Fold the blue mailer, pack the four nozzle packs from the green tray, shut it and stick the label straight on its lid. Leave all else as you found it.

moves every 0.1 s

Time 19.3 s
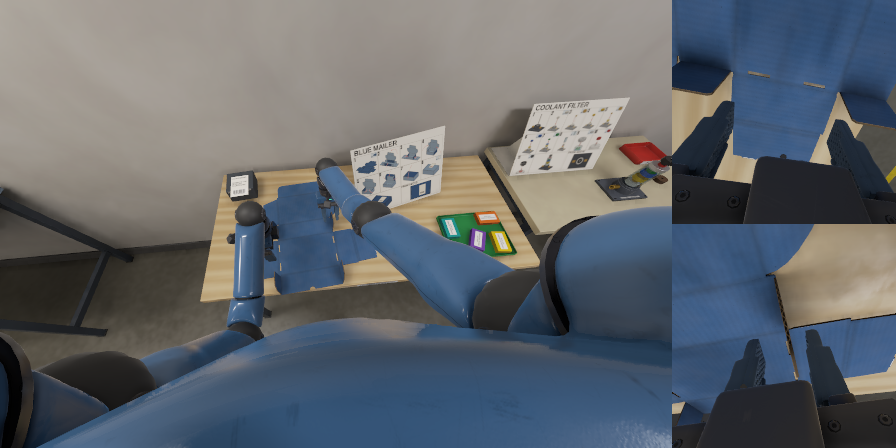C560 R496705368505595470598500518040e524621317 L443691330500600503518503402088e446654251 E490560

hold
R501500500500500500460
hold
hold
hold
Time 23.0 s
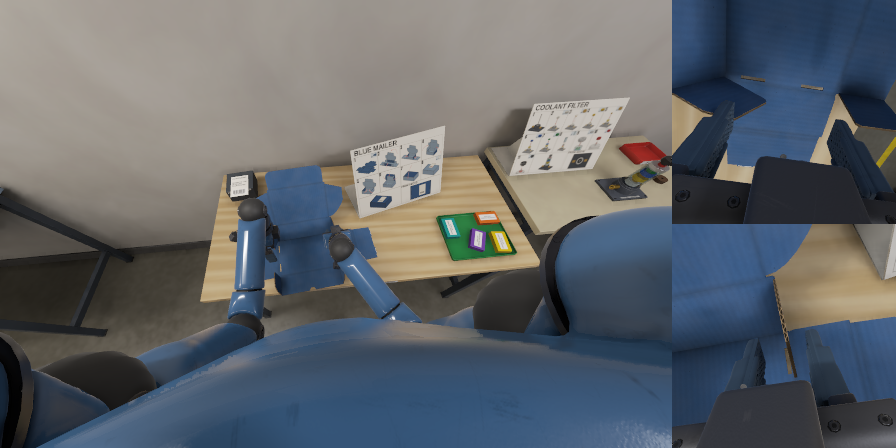C560 R499704353488575566598500518040e554656250 L443695330501600494518494402089e446653255 E490560

R502496489502500501500
R506489470504500501500
R508488456507500501500
R509494451509500502500
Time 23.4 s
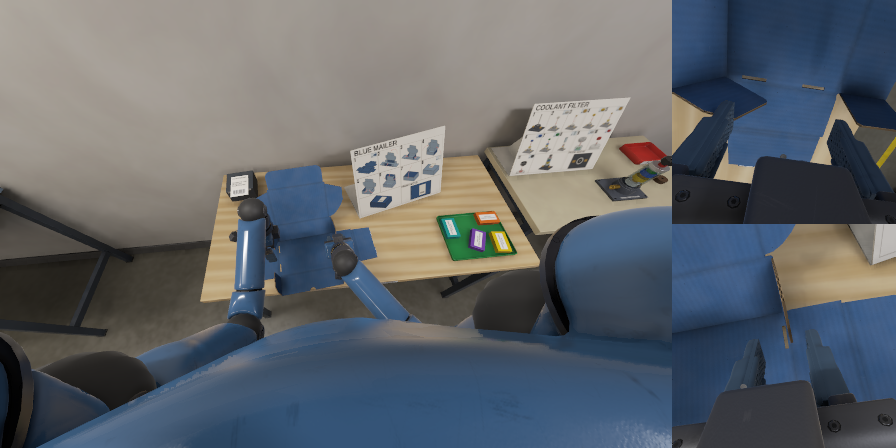C561 R501701343487572569598500518040e563654241 L443695330501600494518494402089e446653255 E490560

R509501452508500502500
R508505453506500501500
R508508456
R508511460497500500500
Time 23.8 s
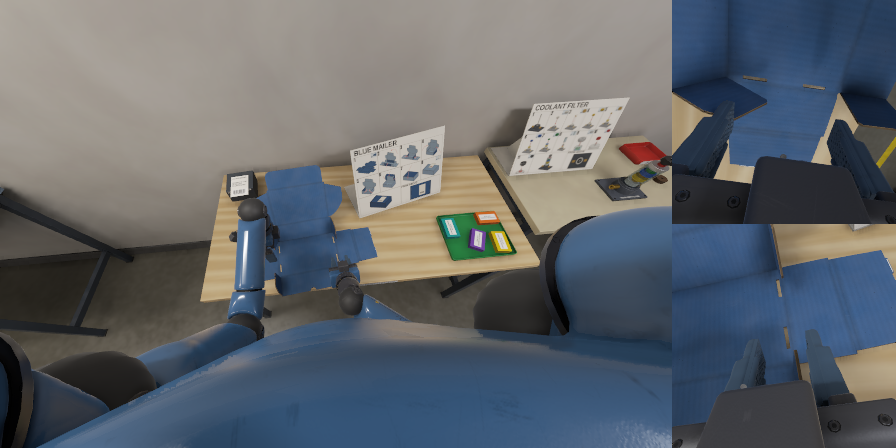C560 R505702320486564576598500518040e581649235 L443695330501600494518494402089e446653256 E490560

R506510470495500499500
R502506486
hold
hold
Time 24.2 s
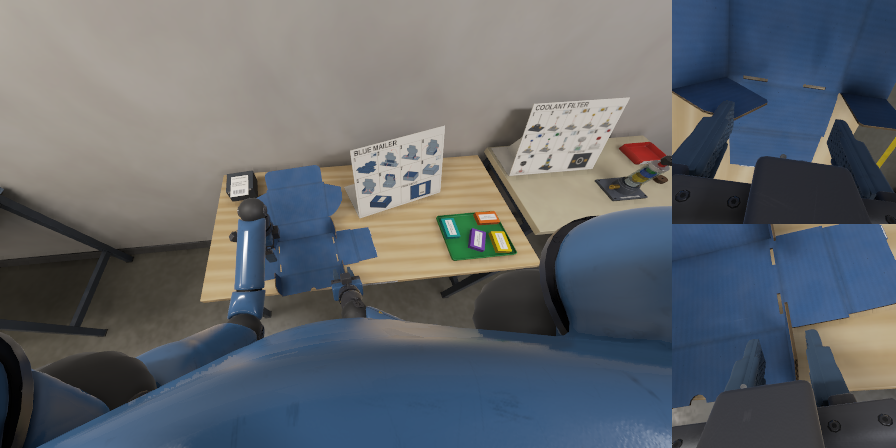C560 R507705312487567573598500518040e586648237 L443695330501600494518494402089e446653256 E490560

hold
hold
R500499500500500500460
hold
R500500500
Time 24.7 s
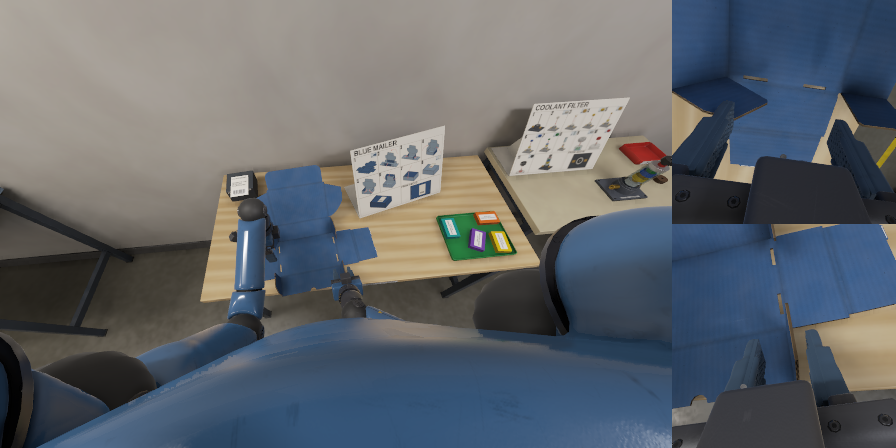C560 R507704312487567573598500518034e586648237 L443695330501600494518494402089e446653255 E490560

hold
hold
hold
R499500501499500500500
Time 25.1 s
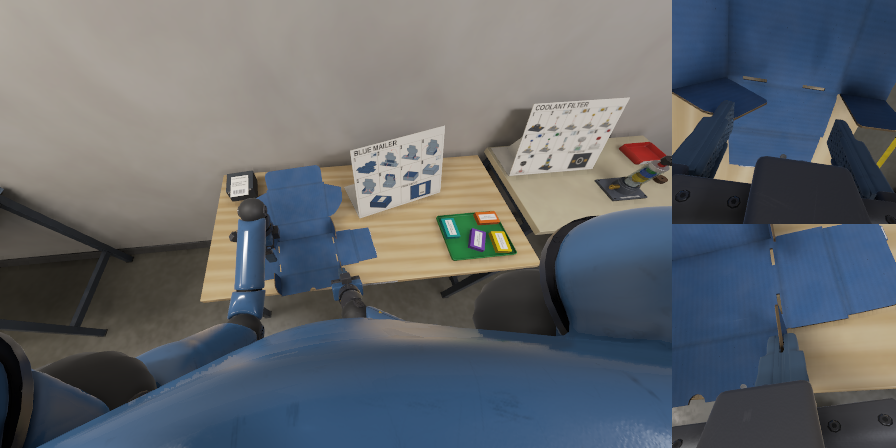C560 R507705312486567573598500518002e586648237 L443695330501600494518494402089e446653256 E490560

R499498504492500499500
R498496507486501498500
R498496509483501497500
R498496510483500497500
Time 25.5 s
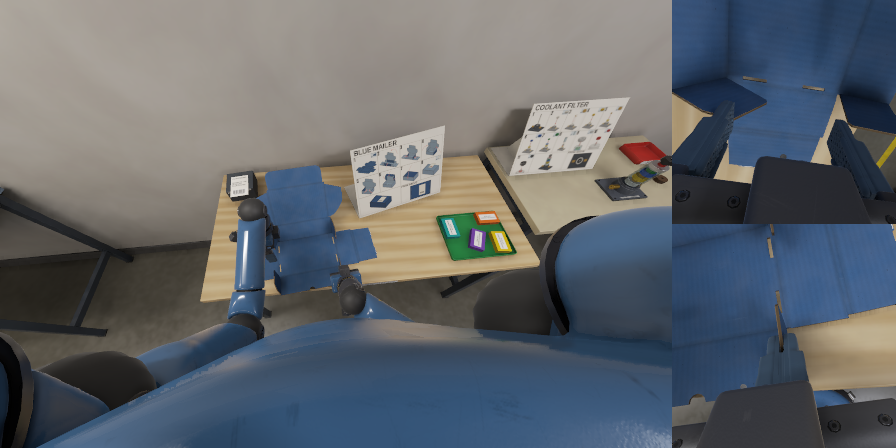C560 R506703314489580559598500519002e578650234 L443695330501600494518494402089e445653256 E490560

R498497510484501497500
R498497510483501497500
R498498510482501497500
R497499510483501497500
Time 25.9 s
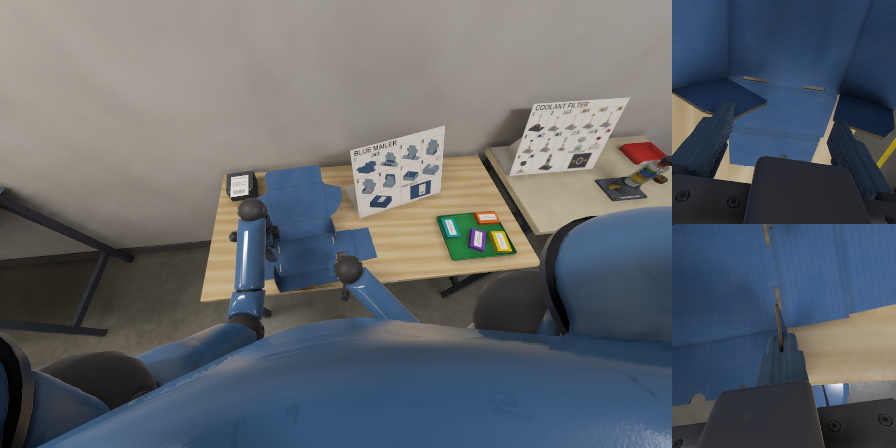C560 R506702318492591540598500519002e565654239 L443695330501600494518494402089e446653256 E490560

R497499510483501497500
R498500511483501497500
R498501511483501497500
R498501510483501496500
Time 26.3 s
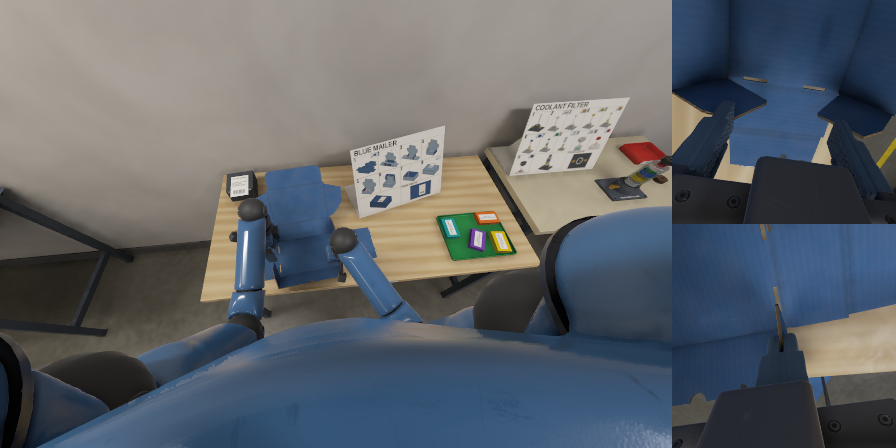C560 R505701323497599511598500519002e552656252 L443695330501600494518494402089e446653256 E490560

R498502510483501496500
R498502510483501497500
R498503510484501497500
R498503509487501497500 L500503499
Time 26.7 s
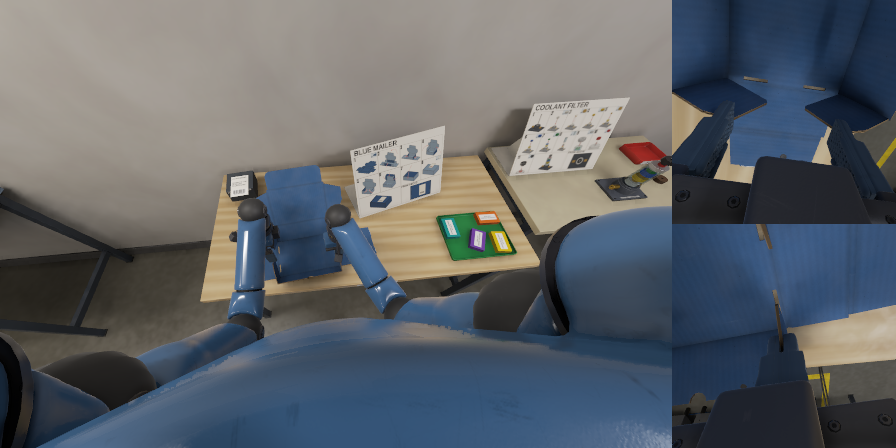C560 R504702327503599486598500519002e543654268 L443695330501600494518494402089e446653255 E490560

R498502505493501498500 L500507498502500500500
R499501502 L500510497506500501500
hold
hold
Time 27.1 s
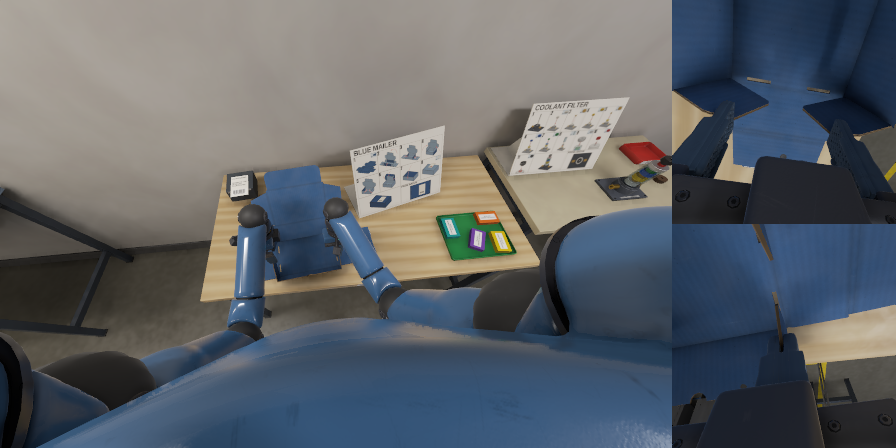C560 R504703329504598480598500519002e541653272 L443696330499600502519502402088e446654251 E490560

hold
L500506500
hold
R499500502500500500528 L500507499498500499462
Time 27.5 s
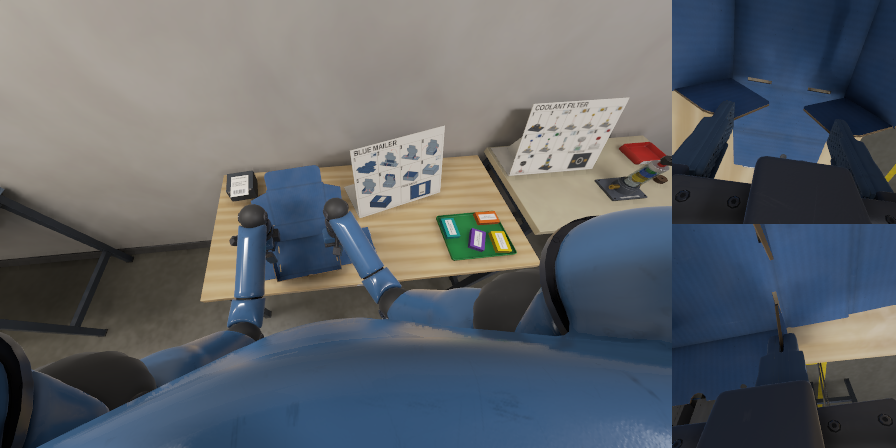C560 R504703329504598480598500519002e541653272 L443696330499600502519502402088e446654251 E490560

R499501502 L500508499
R499501503 L500509498
R498502504 L500511499
R498503506500501500500 L500512502
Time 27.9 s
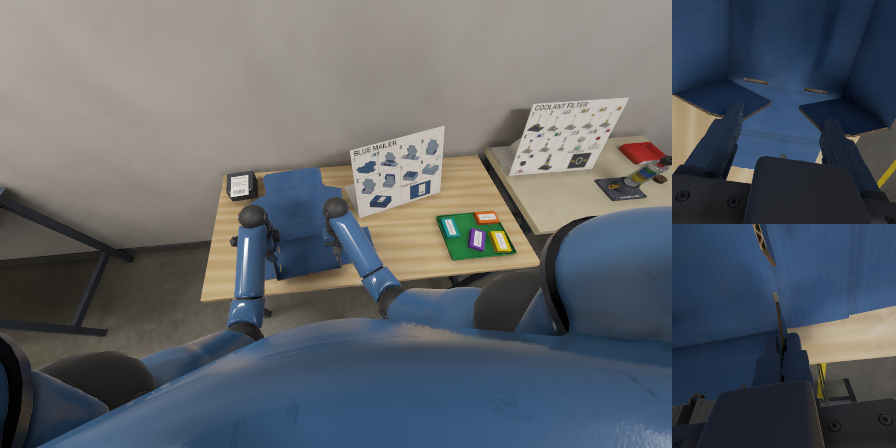C560 R503703329504598480598500519007e541653273 L443697330500600500519500402073e446654252 E490560

R499504506 L500511501
R499503505 L500510500
R499502503
hold
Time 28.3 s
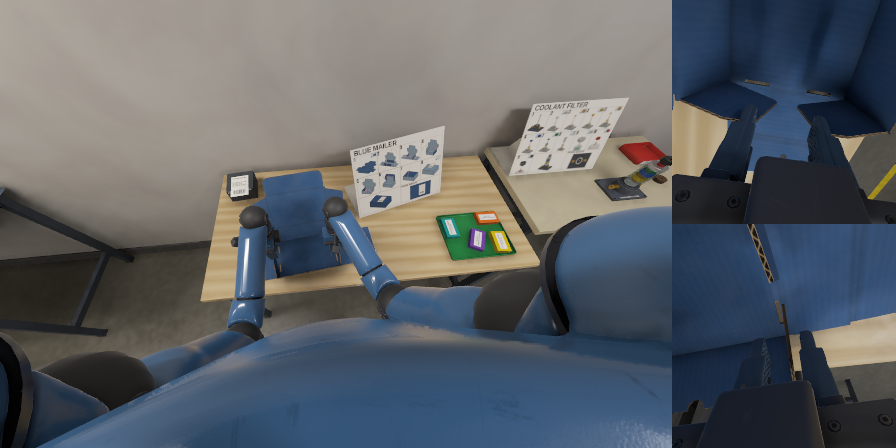C560 R503704331504598480598500518030e540652274 L443698330500600501519501402049e446654252 E490560

hold
hold
hold
R499501502
R499501503
